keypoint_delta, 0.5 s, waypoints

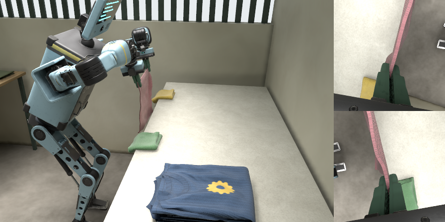R -142 486 1400, 25 95 18, 96 -23 -12, 3. L -109 485 1669, 22 96 -15, -96 24 12, 3. Base. Camera 1540, 0 41 91, 100 0 0

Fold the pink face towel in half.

R554503493487502503478506504 L553504493488501502480506503 B500500500
